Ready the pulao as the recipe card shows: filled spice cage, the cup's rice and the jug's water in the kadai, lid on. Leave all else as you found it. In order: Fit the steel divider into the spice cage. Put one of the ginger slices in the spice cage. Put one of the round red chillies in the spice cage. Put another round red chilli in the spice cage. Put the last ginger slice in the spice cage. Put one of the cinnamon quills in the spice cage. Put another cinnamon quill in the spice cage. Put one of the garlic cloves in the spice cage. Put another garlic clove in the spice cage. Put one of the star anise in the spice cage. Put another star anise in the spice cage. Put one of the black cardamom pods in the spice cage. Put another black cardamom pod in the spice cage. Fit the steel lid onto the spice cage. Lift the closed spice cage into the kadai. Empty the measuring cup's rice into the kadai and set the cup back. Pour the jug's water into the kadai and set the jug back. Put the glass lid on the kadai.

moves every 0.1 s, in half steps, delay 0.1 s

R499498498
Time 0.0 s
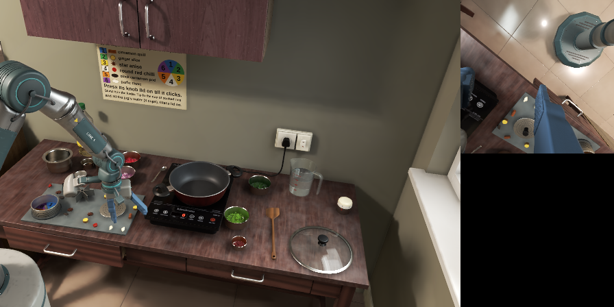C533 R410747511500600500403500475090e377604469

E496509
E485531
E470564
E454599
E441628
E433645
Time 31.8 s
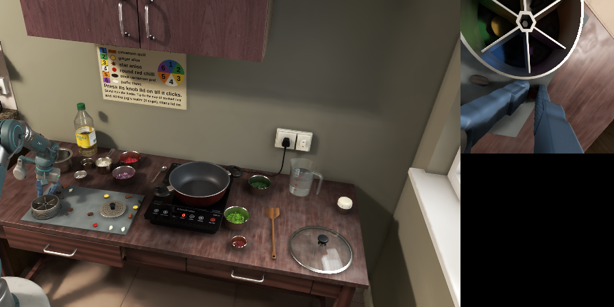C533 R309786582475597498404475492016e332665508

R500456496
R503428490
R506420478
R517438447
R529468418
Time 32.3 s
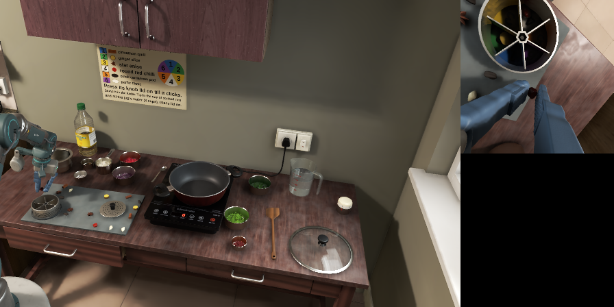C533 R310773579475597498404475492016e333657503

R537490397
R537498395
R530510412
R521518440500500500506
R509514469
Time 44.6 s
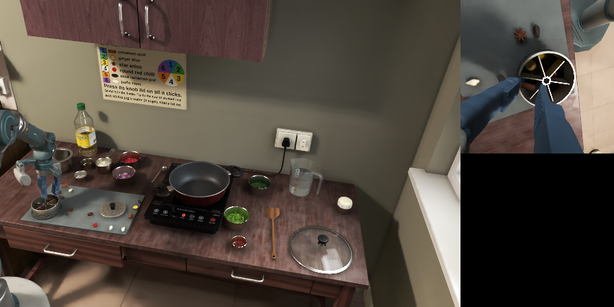C533 R321774568490599488434484426030e334652499

hold
R500482518500496500500
R502470541500492500500
R503474574502486499500
R504490598500480500500
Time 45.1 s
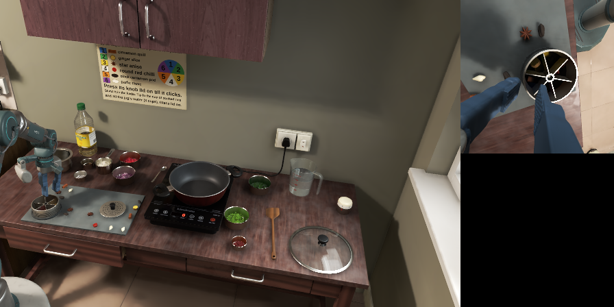C533 R322770573490599488437484424030e334656503

R503514613500476500500
R504534611500476500500
R504546586502480499500
R503546559502486499500
R501528527
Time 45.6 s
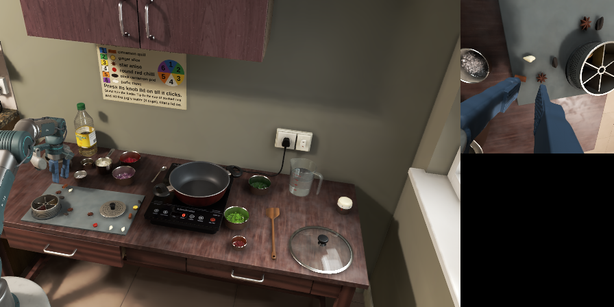C533 R322775598492599485452483414030e333681517

hold
R499496498
hold
hold
R508508489
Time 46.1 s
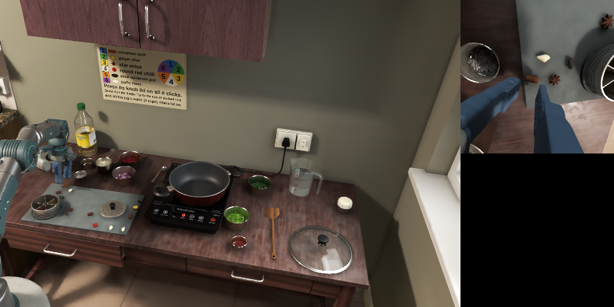C533 R322779602493599486454484413030e333689519

R516516483
R516522483
R508522489
R502520495
R501514497
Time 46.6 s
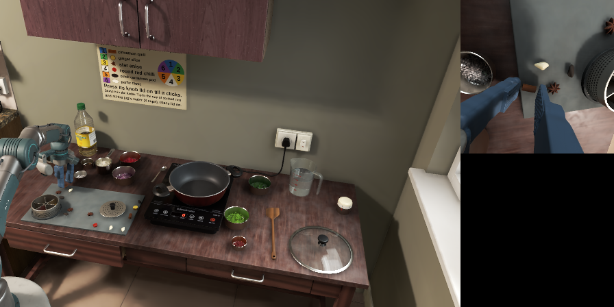C533 R325784599493599486454484413030e334687519

R499506498
hold
hold
R500498496500500500490
hold
hold
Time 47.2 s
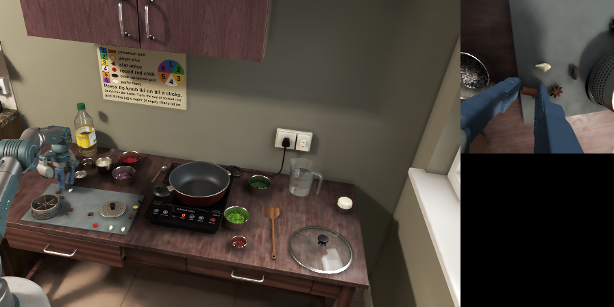C533 R325786599493599486454484413030e334689519

hold
hold
hold
R498474492500502500495
R496450479502510499500
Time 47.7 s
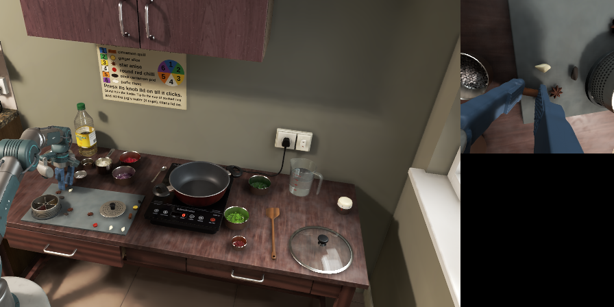C533 R325785599493599486454484413023e335688519

R491424448503530501500
R485420412500550500500
R482440388500564500500
R480474383498568501500
R485506401499556501500
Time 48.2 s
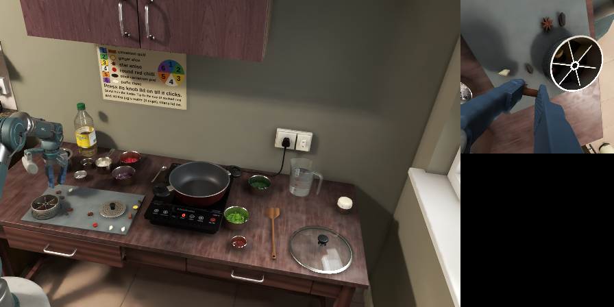C533 R322771581489599491425486436023e335662506

R489518429497540500510
R493516462497522501507
hold
hold
hold
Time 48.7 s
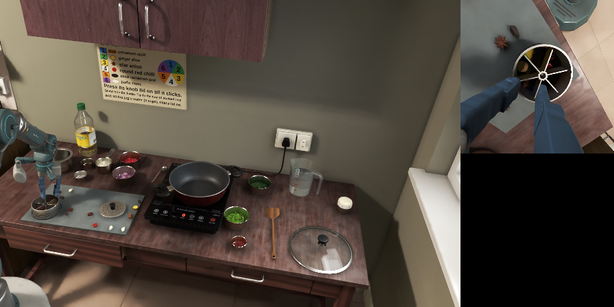C533 R321774568486599493411484457030e334651498

hold
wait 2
R505484512500488500500
R514470529500472500500
R525472556500452500500
R532490574500438500500
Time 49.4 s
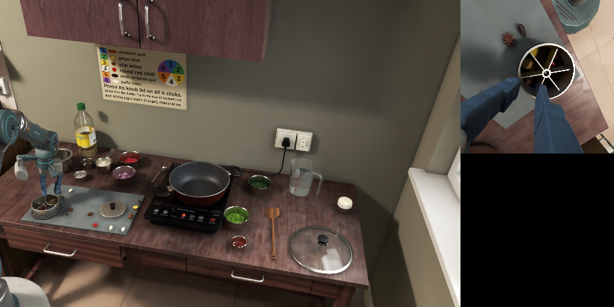C533 R322771571486599492416484449030e335652499

R536514585500430500500
R536534584501430499500
R527546565502444499500
R519546542502462499500
R510528520502480499500
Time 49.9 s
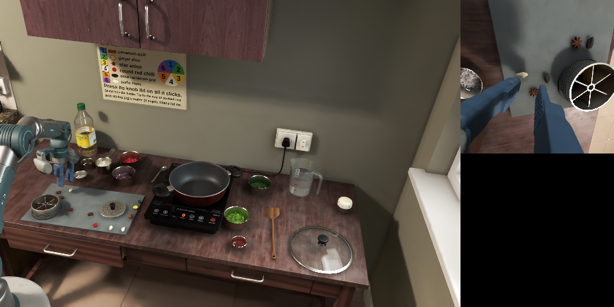C533 R330775591493599486456484412030e337673513

hold
hold
R499498498
hold
R499498498
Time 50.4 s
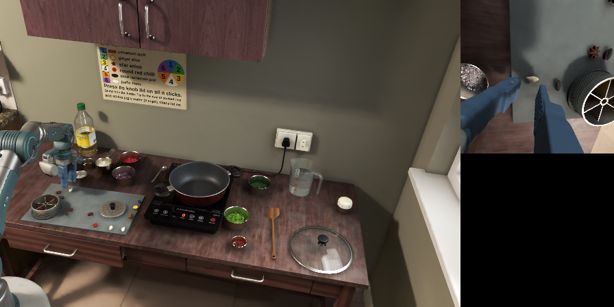C533 R331779594494599486464484408030e337679516

R500498496
R511508489500494500500
R519518484500490500500
R518524485500492500500
R508524493
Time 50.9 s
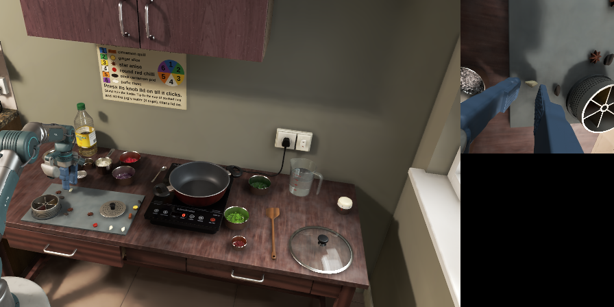C533 R334782592495599485468484407030e339678515

R501520497
R500512500
hold
hold
R499498498500500500493
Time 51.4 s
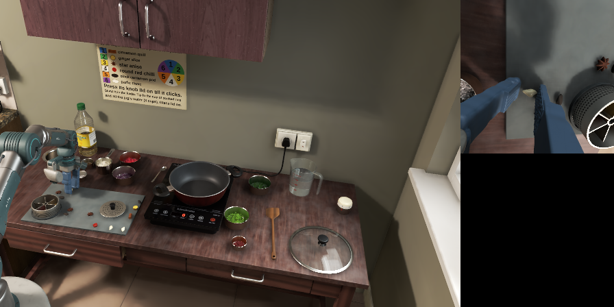C533 R335786592495599485468484406030e339680516

hold
hold
hold
hold
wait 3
R487478481500498500500
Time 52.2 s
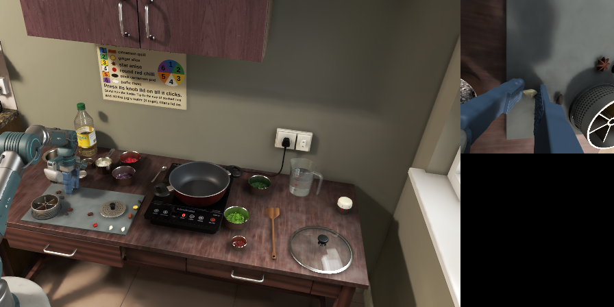C533 R335786592495599485468484407024e339680516

R472456461500496500500
R452428434502494499500
R440420412500494500500
R434438401500492500500
R433470403498492501500
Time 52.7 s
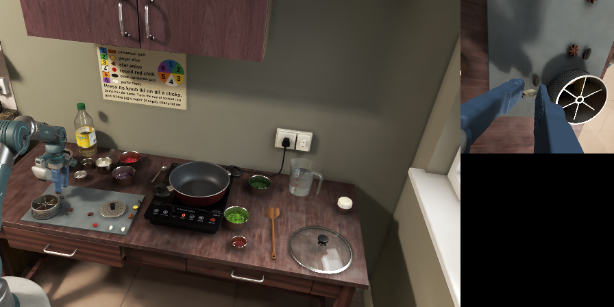C533 R325773578495599486472485405024e333658504

R446502422498494501500
R463516446498496501506
R482516472
hold
hold
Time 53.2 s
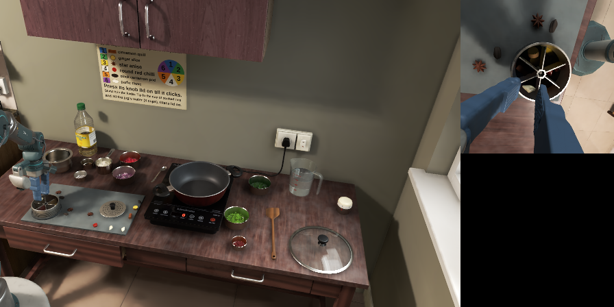C533 R315774563496599485476485404030e328652498

hold
hold
R522482490500498500500
R549468480
R583470467500498500500
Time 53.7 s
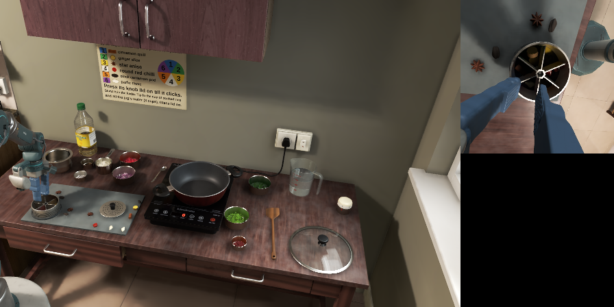C533 R316773563496599485476484404030e329651498

R607486458500496500500
R623498454
R625498453500496498500
R623498454500496498500
R621496454500496498500
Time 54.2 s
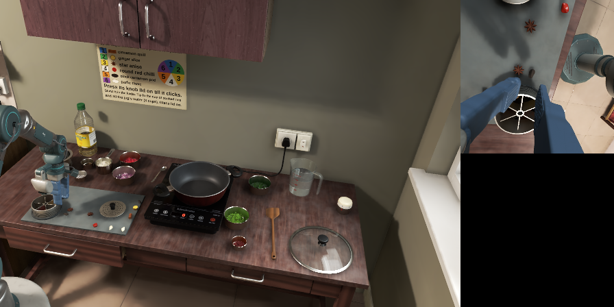C533 R343770553496599485479485403030e342643491

R623498454500496498500
R623500453500496498500
R623512454500496498500
R618526454498496498500
R595542463
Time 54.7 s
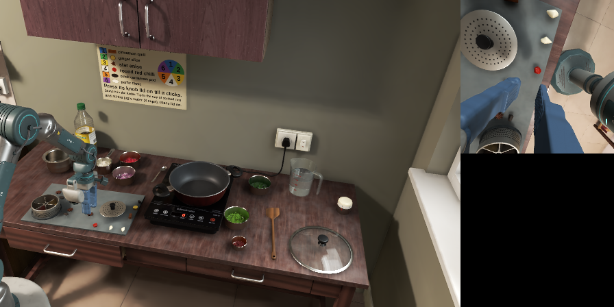C533 R375771542496599485482485403030e358641486

R567548474500498498500
R534532486
R511510494
hold
hold
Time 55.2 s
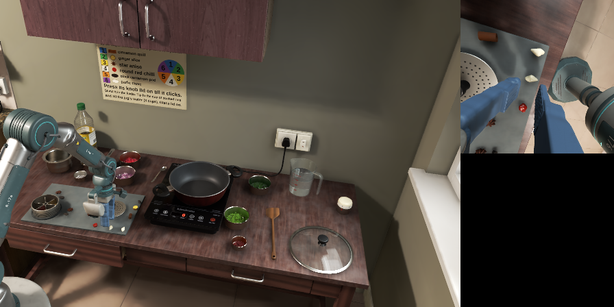C533 R390779537497599485484484403030e367645487

R511508494500494498500
R523520490500490500500
R521528491500492500500
R509526495
R502518498
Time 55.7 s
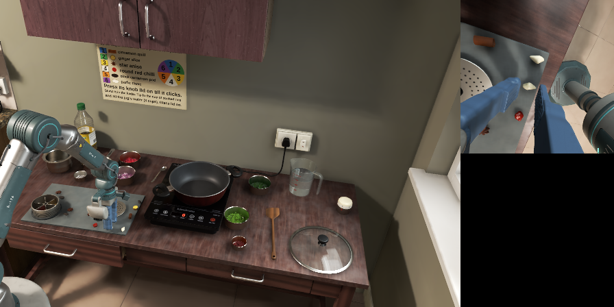C533 R393783536498599484489484402030e369647489

R500510500
hold
hold
R498498498500500500494
hold
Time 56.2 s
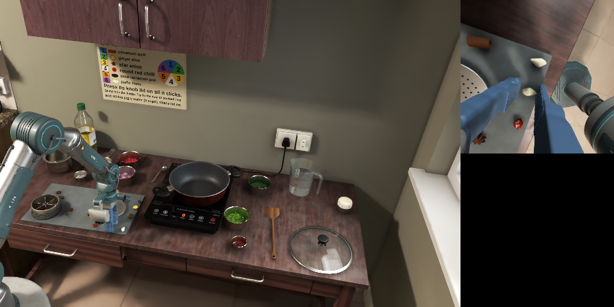C533 R393786536498599484489484402029e370649490

hold
R500498498500500500497
hold
R500498498500500500490
R498498496500500500490
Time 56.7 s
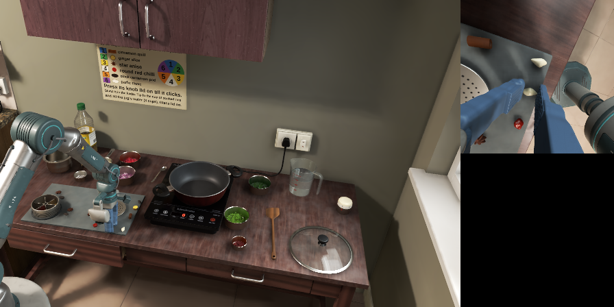C533 R393786536498599484489484402023e370649490

hold
R500498498502500500510
R500498498
hold
R498498500500500500494
